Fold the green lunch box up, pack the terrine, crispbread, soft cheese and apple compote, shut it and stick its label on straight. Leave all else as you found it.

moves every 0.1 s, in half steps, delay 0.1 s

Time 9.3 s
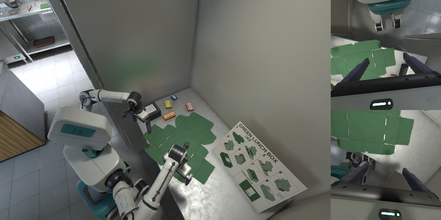C552 R505720312500600500574500433128e463673253 L452719387500600500426500567128e381666406

hold
R500496500 L500496500
R500488500e500488500 L500488500e500488500
R500476500e500476500 L500476500e500474500
R500466500e500464500 L500466500e500464500
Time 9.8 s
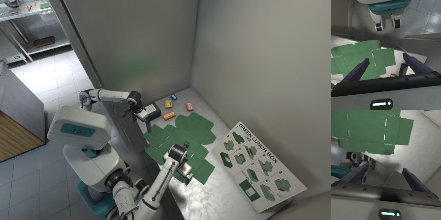C552 R505718312500600500574500433128e463672253 L452717388500600500426500567128e381665406

R500458500e500460500 L500458500e500460500
R500450500e500456502 L500450500e500458498
R500450500e500456502 L500450500e500458498
R500458500e500458500 L500456500e500458500
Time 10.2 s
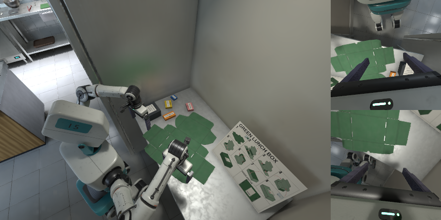C552 R505708312500600500574500433128e463664253 L453707388500600500426500567128e381656406

R500462500e500458500 L500460500e500458500
R500460500e500458500 L500462500e500460500
R500458500e500460500 L500460500e500460500
R500458500e500460500 L500458500e500460500
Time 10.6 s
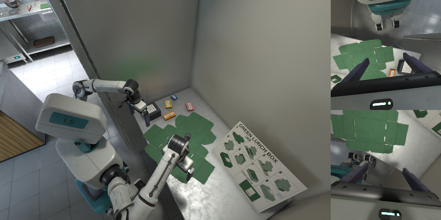C552 R505698312500600500574500433128e463654253 L452698388500600500426500567128e381647406

R500460500e500460500 L500458500e500460500
R500460500e500460500 L500460500e500460500
R500460500e500460500 L500462500e500460500
R500462500e500460500 L500462500e500460500
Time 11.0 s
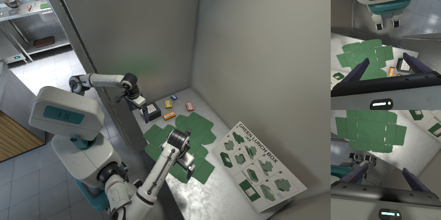C552 R505689312500600500574500433128e463645253 L453688388500600500426500567128e381638405

R500462500e500460500 L500462500e500460500
R500462500e500460498 L500462500e500460502
R500460500e500460500 L500460500e500458500
R500462500e500460500 L500460500e500460500
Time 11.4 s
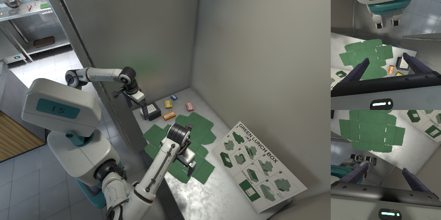C552 R505680312500600500574500433128e463636253 L452680388500600500426500567128e381629406

R500468500e500462498 L500468500e500460502
R500480500e501472496 L500480500e497468504
R500492500e503488496 L500490500e499484504
Re500498500 L500498500
